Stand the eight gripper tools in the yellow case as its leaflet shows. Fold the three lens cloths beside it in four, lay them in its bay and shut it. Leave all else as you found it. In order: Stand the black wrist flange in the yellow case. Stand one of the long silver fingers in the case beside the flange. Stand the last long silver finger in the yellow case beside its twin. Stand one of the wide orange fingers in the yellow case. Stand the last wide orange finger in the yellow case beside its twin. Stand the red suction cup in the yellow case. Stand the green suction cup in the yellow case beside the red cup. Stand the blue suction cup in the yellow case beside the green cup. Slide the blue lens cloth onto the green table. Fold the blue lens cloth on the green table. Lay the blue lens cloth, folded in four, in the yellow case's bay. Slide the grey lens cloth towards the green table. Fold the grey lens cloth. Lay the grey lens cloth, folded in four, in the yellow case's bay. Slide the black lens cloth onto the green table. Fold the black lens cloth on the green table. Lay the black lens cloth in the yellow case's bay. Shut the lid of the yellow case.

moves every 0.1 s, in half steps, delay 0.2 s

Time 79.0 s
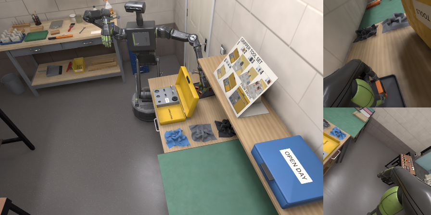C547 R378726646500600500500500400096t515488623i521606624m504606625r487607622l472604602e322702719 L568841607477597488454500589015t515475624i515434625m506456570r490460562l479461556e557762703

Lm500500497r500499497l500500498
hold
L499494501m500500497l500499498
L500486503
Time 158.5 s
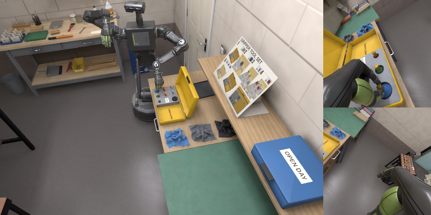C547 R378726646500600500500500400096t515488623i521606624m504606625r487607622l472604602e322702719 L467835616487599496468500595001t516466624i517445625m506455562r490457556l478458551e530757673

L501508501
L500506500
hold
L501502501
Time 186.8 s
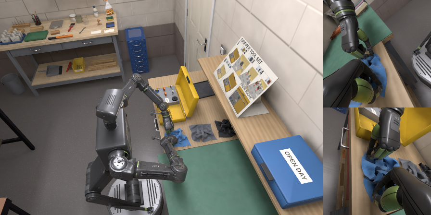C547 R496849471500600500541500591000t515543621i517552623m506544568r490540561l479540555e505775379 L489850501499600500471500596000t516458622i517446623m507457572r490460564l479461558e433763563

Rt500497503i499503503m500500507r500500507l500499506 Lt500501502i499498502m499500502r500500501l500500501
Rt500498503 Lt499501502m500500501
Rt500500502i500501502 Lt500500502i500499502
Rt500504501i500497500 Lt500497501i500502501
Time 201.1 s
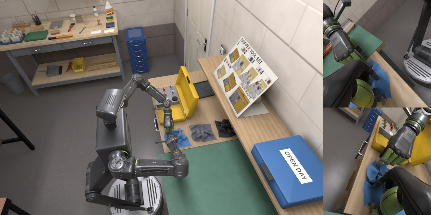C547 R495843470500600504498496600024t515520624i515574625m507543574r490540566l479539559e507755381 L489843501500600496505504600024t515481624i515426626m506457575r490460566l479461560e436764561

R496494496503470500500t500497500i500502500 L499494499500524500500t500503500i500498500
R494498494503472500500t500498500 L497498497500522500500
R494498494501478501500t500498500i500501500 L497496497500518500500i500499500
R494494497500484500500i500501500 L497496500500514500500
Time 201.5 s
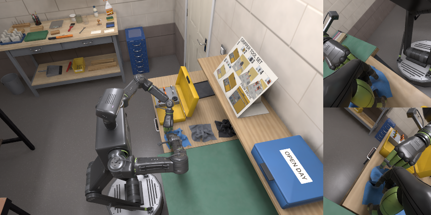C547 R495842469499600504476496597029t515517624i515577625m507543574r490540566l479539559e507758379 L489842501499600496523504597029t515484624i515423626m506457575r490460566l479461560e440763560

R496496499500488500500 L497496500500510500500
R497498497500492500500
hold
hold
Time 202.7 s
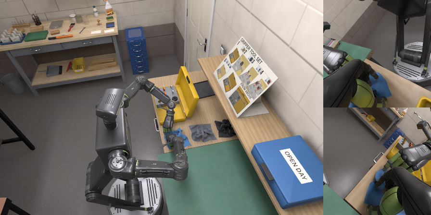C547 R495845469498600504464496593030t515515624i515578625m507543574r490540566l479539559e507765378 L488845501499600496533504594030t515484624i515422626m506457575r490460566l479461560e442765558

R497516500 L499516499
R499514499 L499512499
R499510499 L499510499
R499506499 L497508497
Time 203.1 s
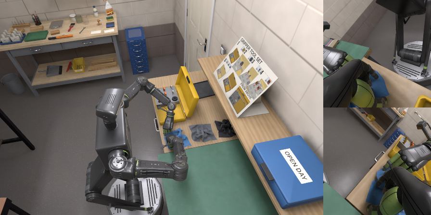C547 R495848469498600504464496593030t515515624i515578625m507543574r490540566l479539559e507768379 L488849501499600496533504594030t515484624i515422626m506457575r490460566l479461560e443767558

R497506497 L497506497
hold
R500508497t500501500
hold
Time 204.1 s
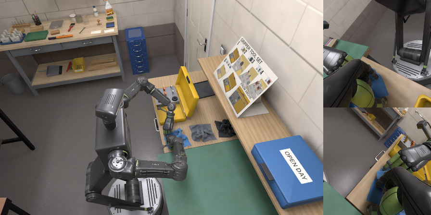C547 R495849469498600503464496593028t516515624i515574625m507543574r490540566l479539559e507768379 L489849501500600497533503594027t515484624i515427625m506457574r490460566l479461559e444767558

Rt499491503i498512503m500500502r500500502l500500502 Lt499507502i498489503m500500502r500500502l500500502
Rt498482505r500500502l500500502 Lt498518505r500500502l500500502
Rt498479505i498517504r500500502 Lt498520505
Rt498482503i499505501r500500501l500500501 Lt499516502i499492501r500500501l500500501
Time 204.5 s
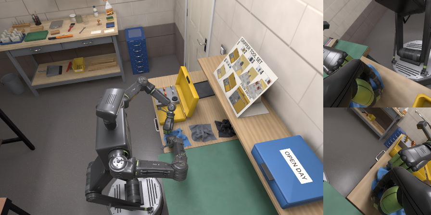C547 R495849470498600504464496593004t516535622i516564624m507543572r490540564l479539558e506769379 L488850500499600496533504594002t516464621i517438623m506457573r490460565l479461558e444767558

Rt499484502 Lt500514501i500498500
Rt499485501i500499500 Lt500513501
Lt500512502i500501500
Rt499497500i500497499 Lt500503502i500504500
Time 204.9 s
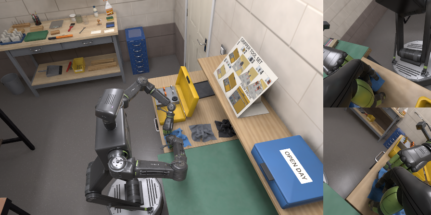C547 R494849470498600504464495593020t516523625i515573626m507543574r490540566l478539559e506769379 L488849500499600496533504594020t515476623i515427625m506457574r490460566l479461559e444767558

Rt500508499i501493499r500500499 Lt500495500i501506499r500500499
Rt501517497i502485497m500500497r500500497l501500498 Lt501483496i502516496m500500497r500500497l500499498
Rt502526493i503479493 Lt502473492i503523493l501500497
Rt501524493i502483494m500500497r500500497l501500497 Lt501479494i502515495m500500497r500500497l501499497
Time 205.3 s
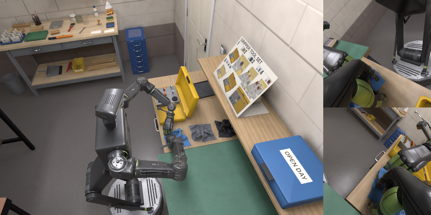C547 R495849470498600504464496593018t516522624i516568625m507543574r490540565l479539559e506768379 L488849500499600496533504594017t516476624i516432625m506457574r490460565l479461559e444767558

Rt501513496i501491497m500500497r500500497 Lt501488496i501509497m500500497r500500497l501499498
Rt500502500i500501501m500500497r500500497l500500498 Lt498515505i497487505m500500502r500500502l500500502
Rt499497502i499504503m500500497r500500497l500500498 Lm500500502r500500502l500501503
Rt499496502i499505503m500500497r500500497l500501498 Li498488503m500500502
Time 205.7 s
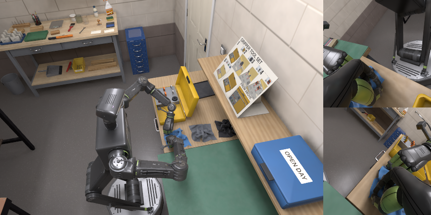C547 R495850470498600504464496593000t516540621i517554621m507544569r490540561l479539556e506769379 L488850501499600496533504594000t517458620i518446621m506457570r491460562l479460556e444767558

Rt499495502m500500497r500501498l500501498 Lt499512502i499493501m500500502r500500502l500500502
Ri499502501m500501499r499502500 Lt499511502l500500501
Ri499502501m500500502r499501501l500500501 Lt499512502i500499500
Rt499496502i499502501m500500503r500500502l500500502 Lt499511502i500501500
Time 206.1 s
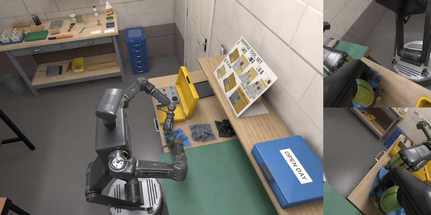C547 R494849470498600504464495593000t516539622i516558624m507544565r491540558l479540553e506769379 L488849500499600496533505594008t516468623i515433625m507457573r491460565l479461559e444767558

Rm500500503r500500503 Lt499511502
Rm499500503l501499502 Lt499511502
Rr500500502l501499502
Rm500500502r500500502
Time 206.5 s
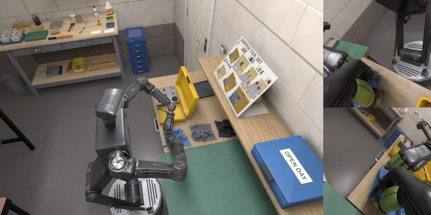C547 R494849470498600504464495593000t515539622i516559625m507544569r490541561l478540555e506769379 L488849500499600496533504594011t515471624i515433625m507457574r491460566l479461560e444767558

Rm500500502l500500501 Lt499510501
Rl500500501
Rt500498501i500499500
R500502497t500503499i501494498m500500498r500500499l500500499 L499500501
R500500497m500500497r500500497l501500498 L499496501
Rm500500497l501501498 L499488501t499505501
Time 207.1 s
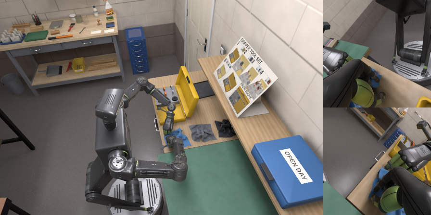C547 R494849470498600504464495593000t516539623i516559625m506544572r490541563l479539557e506769379 L488849500499600496533504594015t515475624i515433625m507457574r491460566l479461560e443767558

Rm500500497r500500497l501501498 L499480499t500501501
Rt500501500m500500497r500500497l500500498 L497476497t501494500
Rm500500497l500500498 L499476499t501492499
Rm500500497r500501497l500500498 L499474499
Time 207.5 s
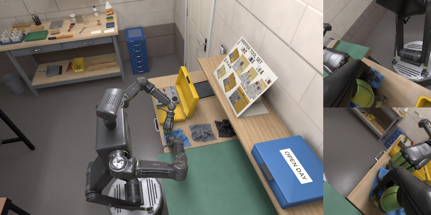C547 R495849470498600504464496593000t516541622i517554623m506544568r490541560l479540555e506769379 L488847500499600496533504594021t514481626i515433625m507457574r491460566l479461560e442766558

Rm500500497l500501498 L499478499
Rm500501498
Rm500501498r499501499l500501499 Lt500499500
Rl500501499
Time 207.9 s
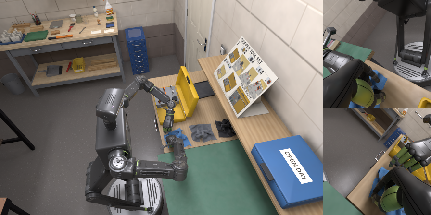C547 R495849470498600504464496593000t516541622i517554623m506544564r490542557l478541552e506769379 L488842501499600496533504594014t515474625i515433625m507457574r491460566l479461560e441764559

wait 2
R499496499
R499494499
R499490499
R499486499i500498500
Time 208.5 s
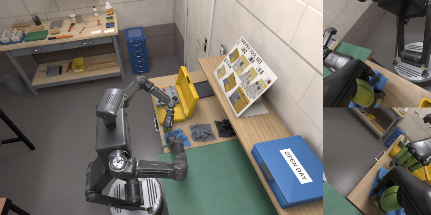C547 R495849470498600504464496593000t516541622i517554623m506545562r490542556l478542551e506769379 L488842501499600496533504594013t515473625i515433625m507457574r491460566l479461560e442764559

R497486497t499495502i499505502m500499506r500499504l501498504
R497486497t499498502i499502502m500499512r501498510l501497509
R499484499i500500502
R499484499t500503501i500496501r500499505
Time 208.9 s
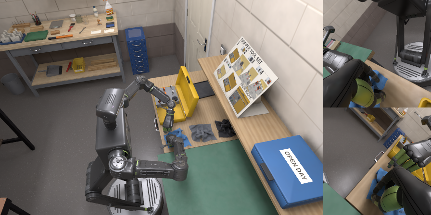C547 R495847469498600504464496593000t515538624i516558625m507543569r490541561l479540555e507767378 L488842501499600496533504594013t515473625i515433625m507457574r491460566l479461560e442764559

R499486499t500504501i501494500e503484503
R499490499t500503500e503488503 Le506496497
Rt500505498i501492497m500500499r500500499l500500499e500500500 L497496497
R497496497t501508497i501491497m500500497r500500497l500500497
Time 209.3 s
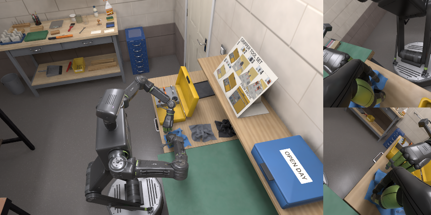C547 R495844470498600504464496593000t515541625i517553626m506544574r490540566l479539560e507764378 L488842501499600496533504594013t515473625i515433625m507457574r491460566l479461560e442764559

Rt501505498i501495498l501500497
Rt501504499i500501500r500501499l500501499
Rt500504499m500500501r500500501l500500501
Rt500504499r500500502
Rm500500502l500500501
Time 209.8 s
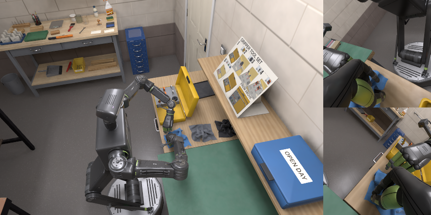C547 R495844469498600504464496593000t515539625i517550625m506544572r490540564l478539558e507764378 L488842501499600496533504594013t515473625i515433625m507457574r491460566l479461560e442764559

Rr500500501l500500501
Rt500504499i500502500r500500501
hold
Rt500503499
hold
hold
Rt500504499i500501500
hold
hold
hold
Rt500503499
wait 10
R499500499499500499500 L497500497501500499500
L496502496504500499500
R500502497496500499500 L494504494506500497500
R500506497492500497500 L496506493506500497500
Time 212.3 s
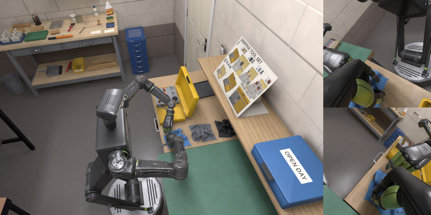C547 R495844470498600503464496593000t514539625i517550625m506544574r490540566l478539559e507764379 L488842500499600496533504594013t515473625i515433625m507457574r491460566l479461560e442763559

R500508497490500496500 L493510493509500497500
R501508499492500494500 L493512493509500497500
R501508499494500497500 L494512494507500499500
R499508499496500499500 L494512494506500500500
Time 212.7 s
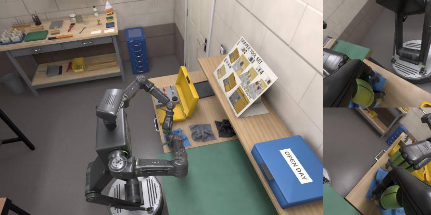C547 R495846469501600498464503593000t514539625i517550625m506544574r490540566l478539559e507762383 L487845500501600502533498594013t515473625i515433625m507457574r491460566l479461560e443763559

R497508497 L496512496
R497506497 L499510499
R497506497 L499508499
hold
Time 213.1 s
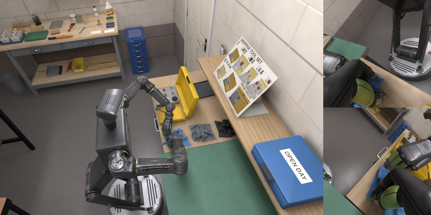C547 R495848469502600495464506593000t514539625i517550625m506544574r490540566l478539559e507763384 L486848499501600505533495594013t515473625i515433625m507457574r491460566l479461560e444764558

R499500499t501509497i501494497m500500498r500500498l501500499 L499500499
Rt501512496i501491496m500500497r500500497l501501497
Rt501512496m500500497r500500497
Rt502513496m500500497r500500497l501500497
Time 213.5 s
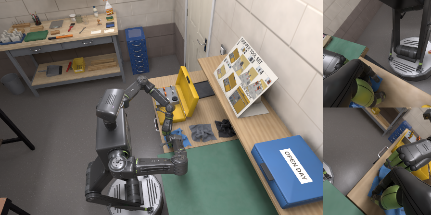C547 R495849469502600495464505593000t514539625i517549625m506544572r490540565l479539558e507763384 L486849499501600505533495594013t515473625i515433625m507457574r491460566l479461560e444765558

Rm500500497r500500497l500500498 Li500501500
Rm500500497r500500497l500500498
Ri501492497m500500497r500500497l500500498
Rm500500497r500501497l500501498
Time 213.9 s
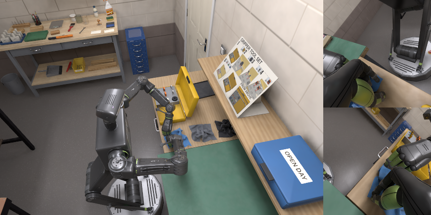C547 R495849469502600495464505593000t514539625i517548624m507544568r490540561l479540555e507763384 L486849499501600505533495594013t515473625i515433625m507457574r491460566l479461560e444765558

Rm500500497l500501498
Rm500500497l500501498 L497498500
Rm500501498r500501499 L497498503i499500500
Rl500501499 L499498504
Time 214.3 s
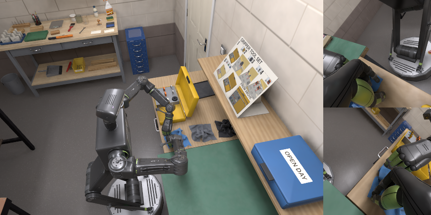C547 R495849469502600495464505593000t514539625i517548625m507544564r490541558l478541552e507763384 L486849499501600505533495594013t515473625i515434625m507457574r491460566l479461560e444765558

Rr499501499 L497498506
Rr499501499 L497498508i500501500
L496498510
Rr500501499 L496498510
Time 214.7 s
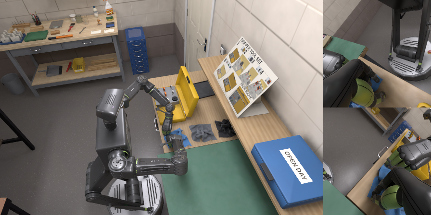C547 R495849469502600495464505593000t514539625i517548625m507545563r490542556l478542551e507763384 L486849501501600505533495594013t515473625i515434625m507457574r491460566l479461560e443765558

L497498508
L497498508
L496498510
L496498510
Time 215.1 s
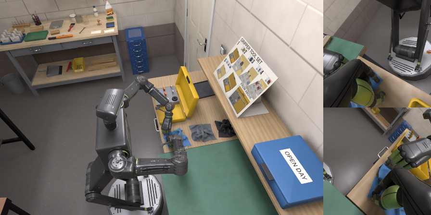C547 R495849469502600495464505593000t514539625i517548625m507545563r490543556l478542551e507763384 L486849503502600505533495594013t515473625i515434625m507457574r491460566l479461560e441765559

L497498508
L497498508
L497498508
L497498508
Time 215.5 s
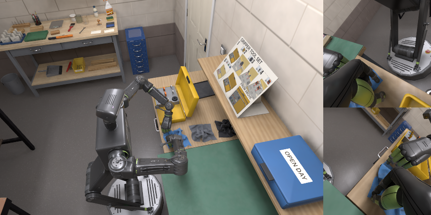C547 R495849469502600495464505593000t514539625i517548625m507545563r490543556l478542551e507763384 L485849506501600505533495594013t515473625i515434625m507457574r491460566l479461560e439765560

L497498506i500499500
L497498503
hold
hold
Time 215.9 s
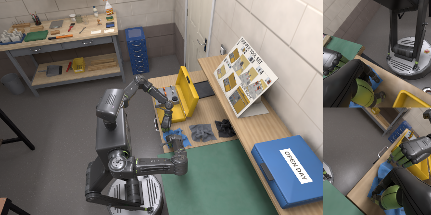C547 R495849469502600495464505593000t514539625i517548625m507545563r490543556l478542551e507763384 L485849508501600505533495594013t515473625i515434625m507457574r491460566l479461560e438765560

hold
Li500501500
hold
Lt500498500i500502500
L499492499t500495499i501504499
L499480499501496499500t500498500i500502500e497484503
L499466499501492499500t500498499i500502499
L500452497500490500500t500494499i500505499m500500498r499500498l500500498
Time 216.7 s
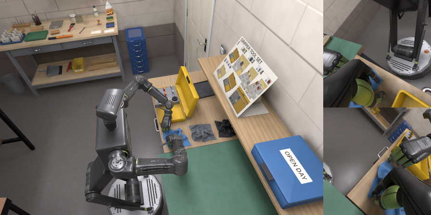C547 R495849469502600495464505593000t514539625i517548625m507545563r490543556l478542551e507763384 L485848508501600505532495594009t515470624i516436625m507457574r491460566l479461560e438763561

L509450492500484500500t500499500i500501500m500500501r499500500l501500500
L521456488500476500500t500496499i500503499m500500499r500500499l500500499
L534470483500472500500t500500501i500501501m500500501r500500502l500500501
L541482479499470501500t500498500i500501500r500500501
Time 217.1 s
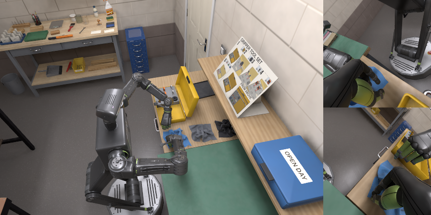C547 R495849469502600495464505593000t514539625i517548625m507545563r490543556l478542551e507763384 L486839507502600505522494597004t515467624i516439625m507457573r490460565l479461559e435760562

L547488477500470500500t500494499i501505499m500500498r500499498l500500498
L547490477500468497500t500499500i500501500m500500501r500499500l501500500
L546488478499468499500t500496499i500504499m500500499r500500499l501500499e526494489
L544488479500470500500t499504501i499497501m499500502r500500502l500500502e526488489
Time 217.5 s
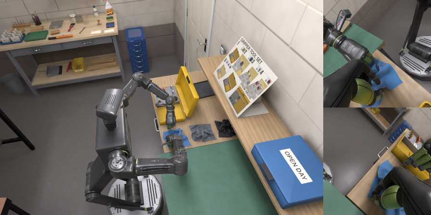C547 R495849469502600495464505593000t514539625i517548625m507545563r490543556l478542551e507763384 L496835503500600505500495600000t516463623i516442624m507457572r490460564l478461558e440759560

L546490478501470499500l500500501
L546492475500468497500r500500501
L544494474499466499500
L540496472500468500500t500501500
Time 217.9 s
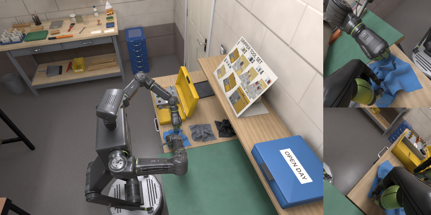C547 R495849469502600495464505593000t514539625i517548625m507545563r490543556l478542551e507763384 L506833499499600505476495597002t515466624i516440625m506457574r490460566l479461560e445757557

L539500465500470500500
L540504458501470499500e546482469
L540510450501470499500
L537516441500468497500
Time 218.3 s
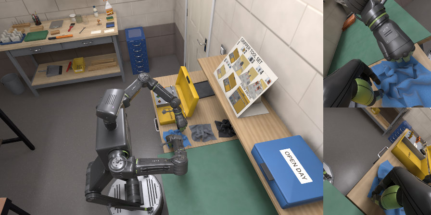C547 R495849469502600495464506593000t514539625i517548625m507545563r490543556l478542551e507763384 L516834492497600504453495588003t515467624i516440625m506457575r490460566l479461559e453755553

L532518441499470499500
L526514449499476499500
L522510462500480500500
L514508472500486500500e520512480
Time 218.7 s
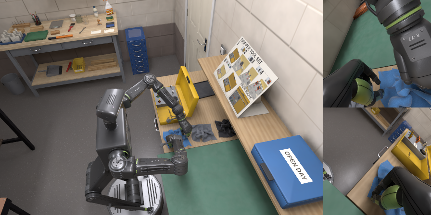C547 R495849469502600495464505593000t514539625i517548625m507545563r490543556l478542551e507763384 L524838480496600504435495576003t515467624i516440625m506457575r490460566l479461559e464752543

L507504482501492499500
hold
hold
hold
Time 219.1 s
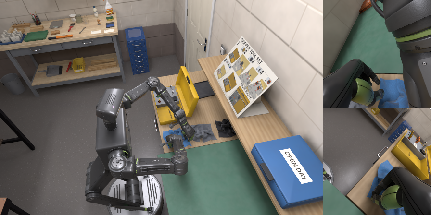C547 R495849469502600495464505593000t514539625i517548625m507545563r490543556l478542551e507763384 L527839475496600504429494570003t515467624i516440625m506457575r490460566l479461559e467753540

hold
L499500499
L500504497
L500508497
L501508496
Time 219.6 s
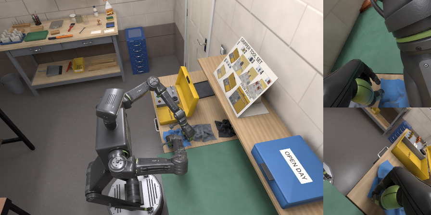C547 R495849469502600495464505593000t514539625i517548625m507545563r490543556l478542551e507763384 L527840476496600504429495570003t515467624i516440625m506457575r490460566l479461559e467753540

L501512496
L503514494
L503516494
L503514494500498500500
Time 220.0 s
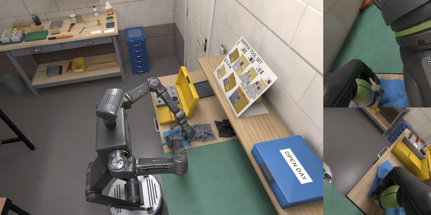C547 R495849469502600495464505593000t514539625i517548625m507545563r490543556l478542551e507763384 L528843475496600504429495570003t515467624i516440625m506457575r490460566l479461559e468755539

L501514496
L501514496
L500514497
R499500499 L500510497
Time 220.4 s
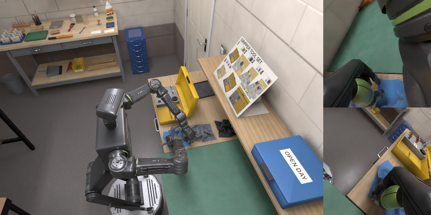C547 R495849469502600495464505593000t514539625i517548625m507545563r490543556l478542551e507763384 L529847474496600504428494569003t515467624i516440625m506457575r490460566l479461559e470758538

L499508499
L499504499
L499502499
hold
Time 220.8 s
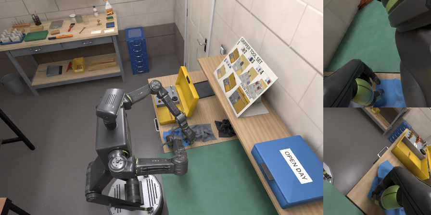C547 R495849469502600495464505593000t514539625i517548625m507545563r490543556l478542551e507763384 L529849474496600504428495569003t515467624i516440625m506457575r490460566l479461559e470759537

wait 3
R497498494 L499498496
R499498490500502500500e500510486 L499498493i500499501
R499498487e500514480 L500498489e507498490
R497498483500502500500e500508480 L502498484
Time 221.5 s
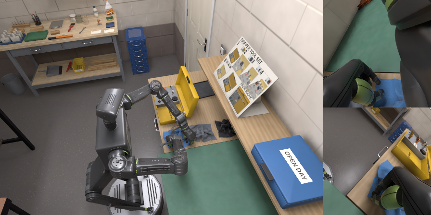C547 R495849469502600495464506593000t514539625i517548625m507545563r490543556l478542551e507763383 L529849474496600504428495569003t515467624i516440625m506457575r490460566l479461559e470760537

R496498479500504500500e500500480 L502498482
R497498477 L502498482500498500500
R499498476500504500500 L503500480i499498500
R499500476500504500500 L503500480
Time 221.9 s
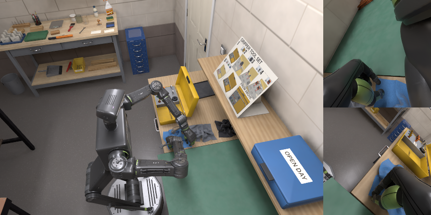C547 R495849465502600495467506594000t514539625i517548625m507545563r490543556l478542551e507764379 L530849471496600504428495569003t515467624i516440626m506457575r490460566l479461559e472759535

R496498476500504500500 L502498479
R499498476500504500500 L503498480
R499498476500504500500 L504498482500498500500
R497498477500504500500t502505499i500501500r500500501 L504498482
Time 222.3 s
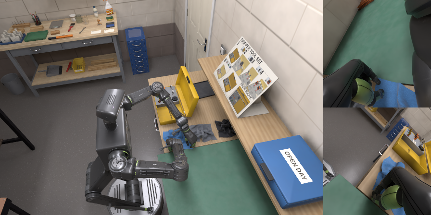C547 R495849460502600495470506595000t514539625i517548625m507545563r490543556l478542551e507763374 L531849467496600504428495569004t515467624i515440626m506457575r490460566l479461559e474760532

R497498477i500502501m500499504r500499504l501499503 L503498480
R497498477500504500500t501504499m500499507r500498506l501498505 L503498480
R497500477500504500500i500501500m500499508r500498506l501498506e499490484 L503498480500498500500
R497500477500504500500t501509498i501495498 L503498480
